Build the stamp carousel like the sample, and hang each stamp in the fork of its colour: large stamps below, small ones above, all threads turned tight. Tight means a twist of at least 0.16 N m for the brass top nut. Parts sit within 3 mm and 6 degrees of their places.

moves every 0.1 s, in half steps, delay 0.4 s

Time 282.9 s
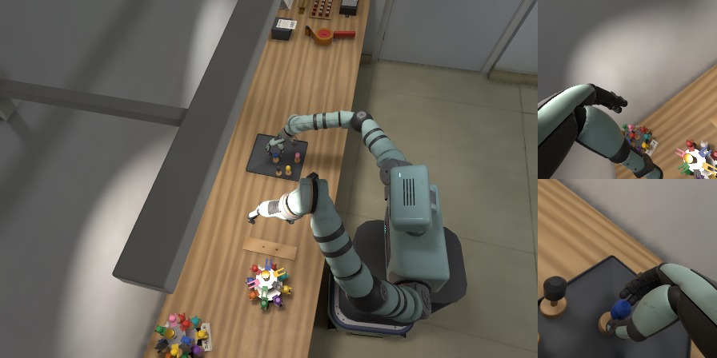C560 R486860489497596471401500510030t512518604i518561605m503561605e581802489 L489715342500600500599500489080t513510603i518411604m503410605e545721296

Rt500504500i500495500m500495500
Rt500499500i500499500m500495500
Rt500504499i499498499m500499499
Rt501509498i499496499m500499499
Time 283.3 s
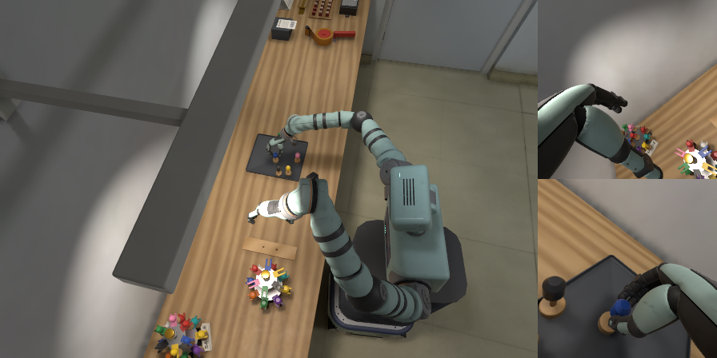C560 R486860489497596471401501511019t513524605i518556605m503555605e581802489 L489715342500600500599500489080t513510603i518411604m503410605e545721296

hold
R501492497t501509498i500495499m500498499
R501470496t500508498m500497499e501482502
R501444491i500494498e504466505
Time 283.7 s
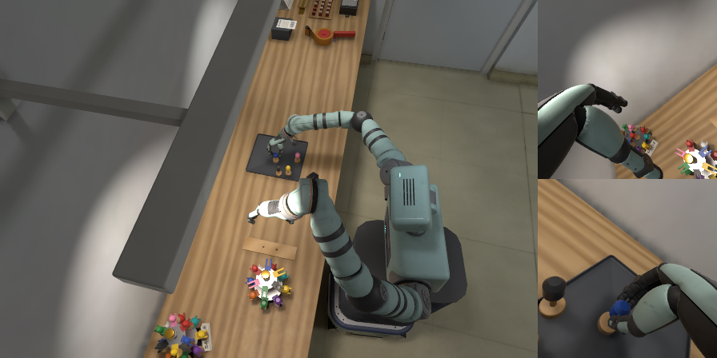C560 R486860489497596471401501511017t513524605i518554605m503553605e581802489 L489715342500600500599500489080t513510603i518411604m503410605e545721296

R502424470e508456506
R501414447500502500500t501509497m500496499
R500424426t501510497i500494498
R498438412500502500500t501511497i499493498
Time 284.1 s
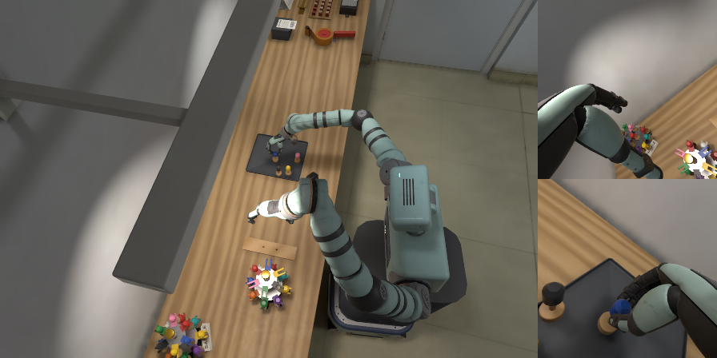C560 R486854489497596471401500511016t513525605i518554605m503553605e582798490 L489715342500600500599500489080t513510603i518411604m503410605e545721296

R497450404500504500500
R498458401498504501500
R497462398498504501500
R498466395498504501500
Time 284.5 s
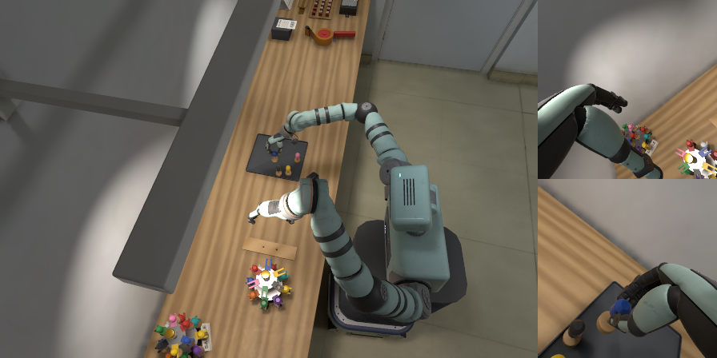C560 R485838474497596472401500513015t513525604i518554605m503553605e583788490 L489715342500600500599500489080t513510603i518411604m503410605e545721296

R498470395498504501500
R498474395499504498500
R498478393499504498500
R498478393498504501500
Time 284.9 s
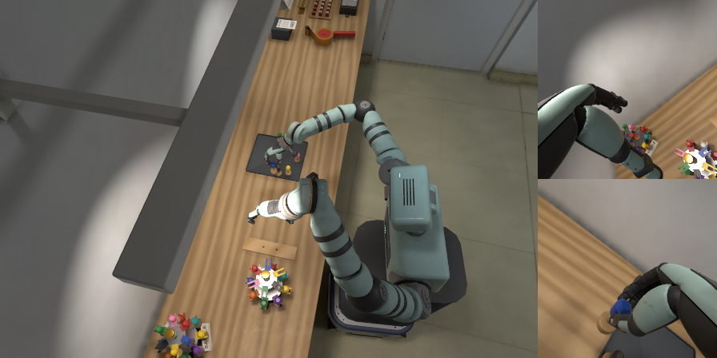C560 R485831455495596472401500516015t513525604i517554605m503553605e580786490 L489715342500600500599500489080t513510603i518411604m503410605e545721296

R498480393498504501500
R498482393498504501500
R498484393500504500500
R498484393500504500500
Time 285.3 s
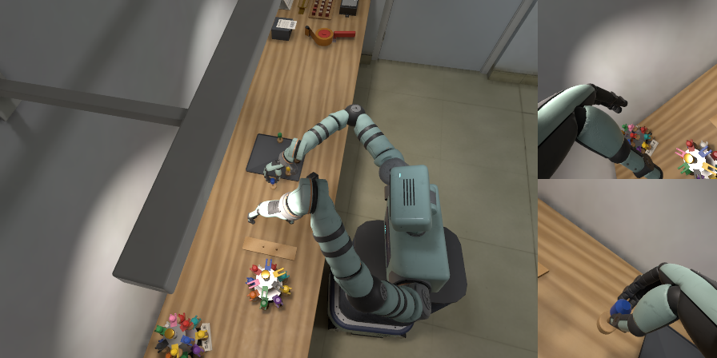C560 R484827432495596472402500519015t513525604i517554605m503553606e570787486 L489715342500600500599500489080t513510603i518411604m503410605e545721296

R498484393500504500500
R499484392500504500500
R499486392500504500500
R498488393498504501500
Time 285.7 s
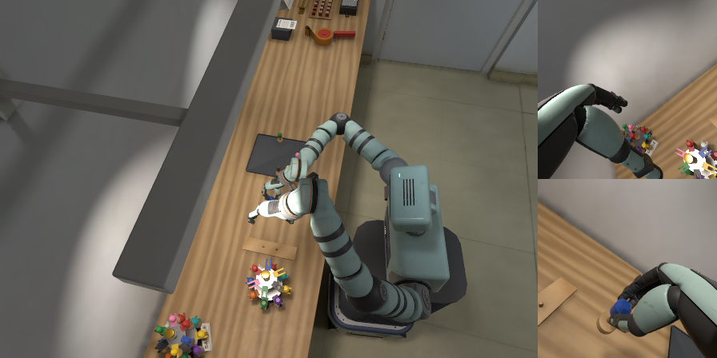C560 R483823409494596472403500522015t513525604i517554605m503553606e555789477 L489715342500600500599500489080t513510603i518411604m503410605e545721296

R498488393498504501500
R498488395500504500500
R499490399501504502500
R499490403t500510497m501496498
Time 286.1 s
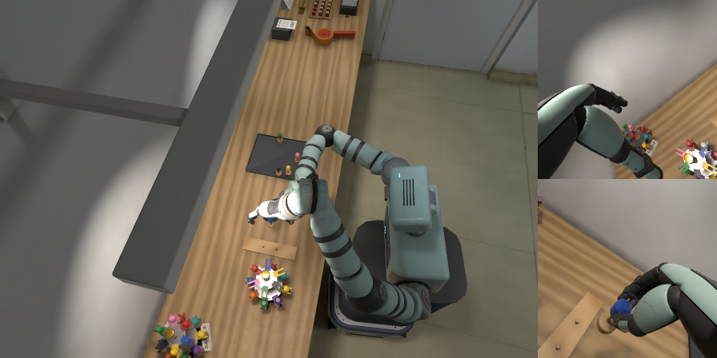C560 R482821382493596472403501526015t513526604i517554605m503553606e536787457 L489715342500600500599500489080t513510603i518411604m503410605e545721296

R501490422498502501500
R502492444
R503494472
R502496493
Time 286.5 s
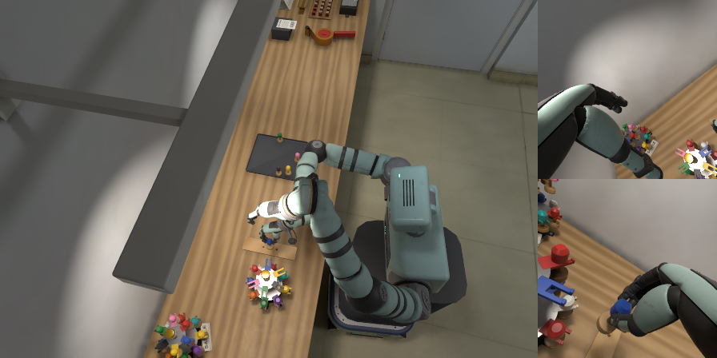C560 R481819362492596473404500528015t513526604i517554605m503553605e529785442 L489715342500600500599500489080t513510603i518411604m503410605e545721296

hold
R503496501
hold
hold
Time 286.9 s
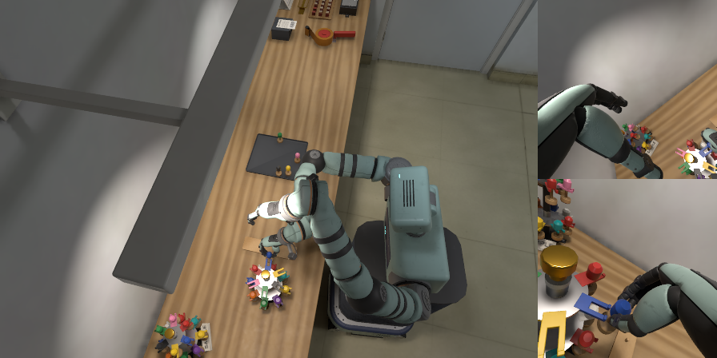C560 R481818351492596472404500529015t512525604i517554605m504553605e526783429 L489715341500600500599500489080t513510603i518411604m503410605e545721296

R503498501
R503498503
hold
hold
hold
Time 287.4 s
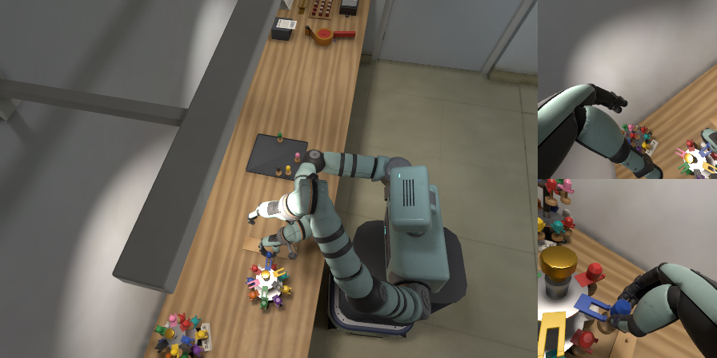C560 R481818351492596472404500529015t512525604i517554605m504553605e526783429 L489715342500600500599500489080t513510603i518411604m503410605e545721296

R503498495504502501500
R502498489506502500500
R502498482
R499496479503500501500
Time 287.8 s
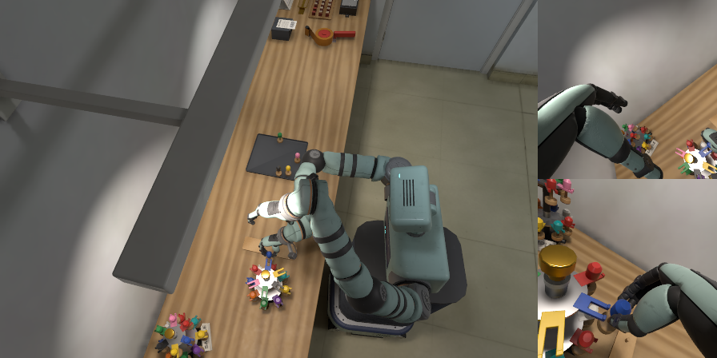C560 R481818352492596472404500529015t512525604i517554605m504553605e526783430 L489715342500600500599500489080t513510603i518411604m503410605e545721296

R497496478501496502500
R496496482500492500500
R494498487500488500500
R490498491500482500500
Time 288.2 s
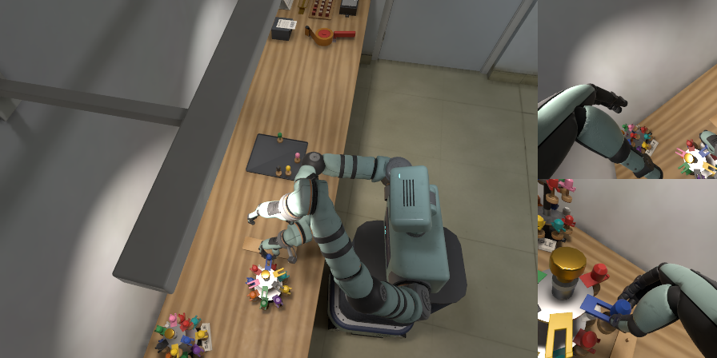C560 R481819349492596475405500530015t512525604i517554605m504553605e525782426 L489715341500600500599500489080t513510603i518411604m503410605e545721296

R490496495498474501500
R489496498498470501500
R487498500500468500500
R487496498500466500500
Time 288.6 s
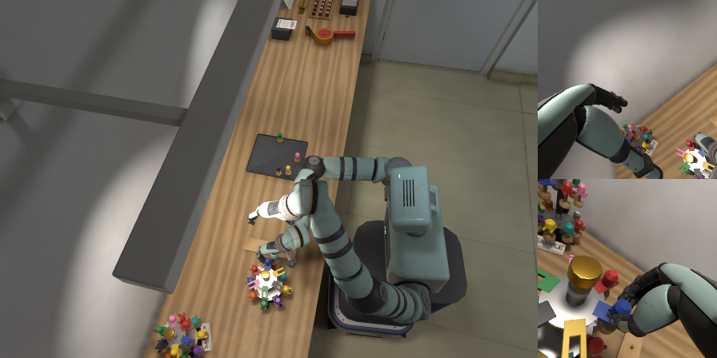C560 R479819345494597475402500521015t512525604i517554605m504553605e525784423 L489715341500600500599500489080t513510603i518411604m503410605e545721296

R487496498498466501500
R486496496499466503500
R486498496500466500500
R488498496500466500500
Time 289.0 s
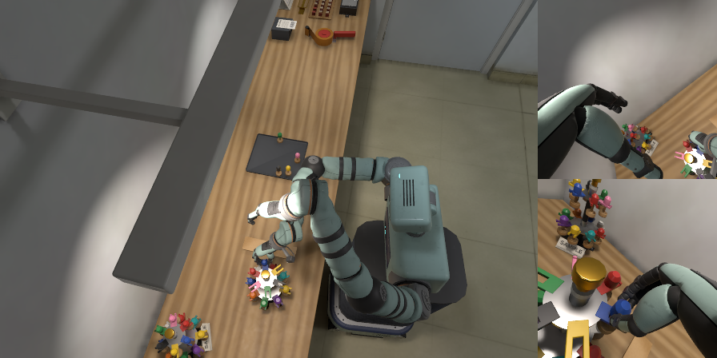C560 R476819344500597474400500500015t512525604i517554605m504553605e525787425 L489715342500600500599500489080t513510603i518411604m503410605e545721296

R489496493498468501500
R489496493498468501500
R489502491501466502500
R490506491501468502500
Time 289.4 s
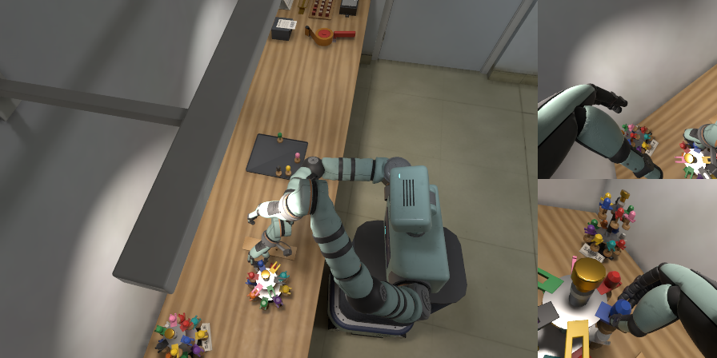C560 R473819343507597475404500474015t512525604i517554605m504553605e525790426 L489715342500600500599500489080t513510603i518411604m503410605e545721296

R494504494500476500500
R499502496500484500500
R502502499
hold
